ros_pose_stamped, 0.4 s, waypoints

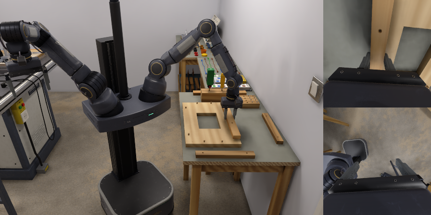R 206 -483 402, 0 0 -100, 0 -100 0, 110. L 405 447 47, -1 0 -100, -58 -82 0, 38. Base. Camera 1216 -540 810, -73 47 -49, 55 83 -2
right_pose: {position: {x: 0.2057, y: -0.4834, z: 0.4017}, orientation: {x: 1.000, y: 0.000, z: -0.001, w: 0.000}}
right_gripper: {position: 0.1100}
left_pose: {position: {x: 0.4053, y: 0.4465, z: 0.0469}, orientation: {x: 0.953, y: -0.304, z: -0.002, w: 0.001}}
left_gripper: {position: 0.0375}
base: {forward: 0.0000, left: 0.0000, turn_left: 0.000}

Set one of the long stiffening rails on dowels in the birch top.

right_pose: {position: {x: 0.2048, y: -0.4840, z: 0.4015}, orientation: {x: 1.000, y: 0.000, z: -0.001, w: 0.000}}
left_pose: {position: {x: 0.4055, y: 0.4459, z: 0.0374}, orientation: {x: 0.953, y: -0.304, z: -0.001, w: -0.001}}
left_gripper: {position: 0.0525}
